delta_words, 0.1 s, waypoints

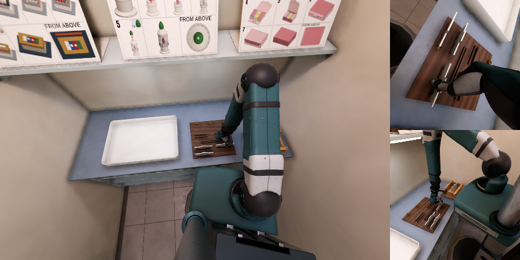R 216 864 395, 59 81 4, -78 55 29, 0, tips 65 31 115, 21 44 118, 5 36 71. Base. Camera 964, 0 88 48, 100 0 0

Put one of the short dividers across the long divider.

R down 28 near 4 cw 1t500500500i500500500m500500500 B500500500
